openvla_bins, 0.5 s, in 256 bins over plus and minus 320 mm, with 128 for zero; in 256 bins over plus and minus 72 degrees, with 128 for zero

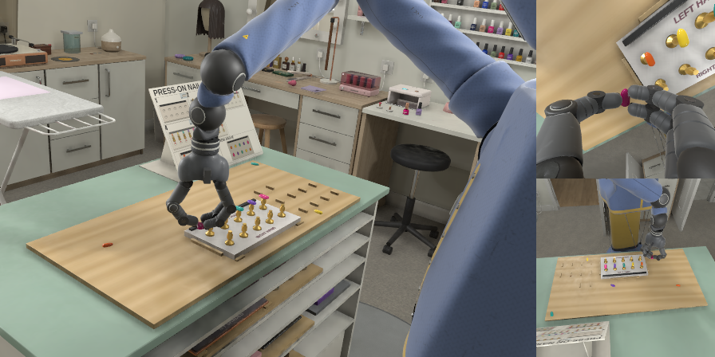R -154 105 1196, -10 92 37, 96 -1 29, 8, tips 0 -17 159, 15 13 160, -15 15 160. Base. Camera 1443, 9 -92 -37

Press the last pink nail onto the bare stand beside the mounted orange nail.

152 130 141 133 75 107 8 128 128 128 128 128 128 128 128 128 128 128 128
